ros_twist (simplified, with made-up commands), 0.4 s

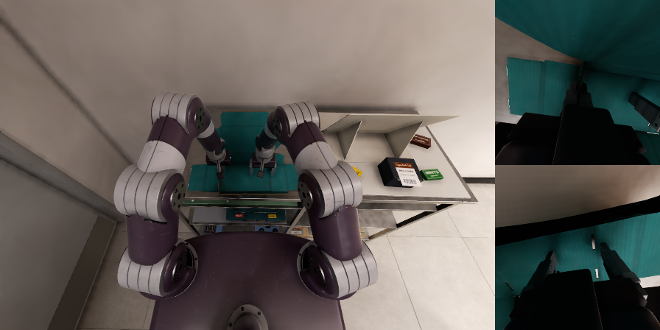R 476 -67 15, 4 0 -100, 0 -100 0, 85. L 486 119 46, 23 0 -97, 0 -100 0, 8. Base. Head 0 57. Camera 7 0 787, 55 0 -84, 0 -100 0

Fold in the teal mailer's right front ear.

right_twist: {linear: {x: 0.000, y: 0.000, z: 0.000}, angular: {x: 0.00, y: -0.01, z: 0.00}}
right_gripper: {position: 0.085}
left_twist: {linear: {x: -0.011, y: 0.000, z: -0.018}, angular: {x: 0.00, y: 0.00, z: 0.00}}
left_gripper: {position: 0.000}
cmd_vel: {linear: {x: 0.000, y: 0.000}, angular: {z: 0.000}}
head: {pan: 0.00, tilt: 0.00}
